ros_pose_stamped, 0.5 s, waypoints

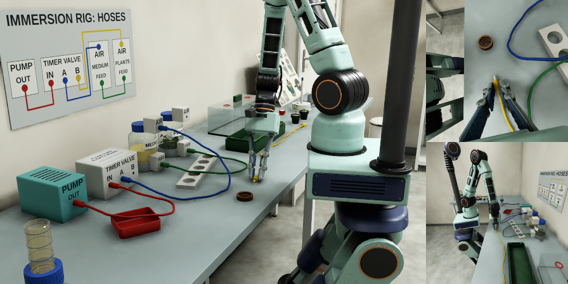R 247 -104 24, 6 40 -91, 99 -14 1, 14. Base. Camera 111 1126 495, 20 -94 -29, -98 -21 -1
pose: {position: {x: 0.2466, y: -0.1040, z: 0.0236}, orientation: {x: -0.737, y: -0.643, z: -0.158, w: 0.134}}
gripper: {position: 0.0142}
base: {forward: 0.0000, left: 0.0000, turn_left: 0.000}

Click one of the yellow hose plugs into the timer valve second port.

pose: {position: {x: 0.2485, y: -0.1028, z: 0.0395}, orientation: {x: -0.737, y: -0.643, z: -0.159, w: 0.133}}
gripper: {position: 0.0000}
